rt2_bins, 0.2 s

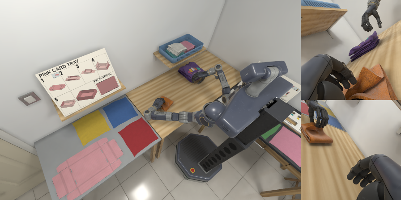R 499 -210 111, 10 34 -93, 53 78 34, 46, tips 15 16 124, 21 77 125, 4 77 125, -13 78 122, -28 80 109. L 510 193 45, 21 -61 -77, -28 71 -64, 25, tips 15 -27 124, 21 -66 125, 4 -66 125, -13 -66 122, -28 -68 110. Base. Camera -64 766 1225, 47 -35 -81, -57 -82 2

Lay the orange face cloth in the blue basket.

0 128 128 128 128 128 128 132 128 128 128 128 128 128 128 128 128 128 128 128 128 128 128 125 137 128 128 128 128 193 128 126 128 128 128 128 128 128 128 128 128 128 128 128 128 128 128 128
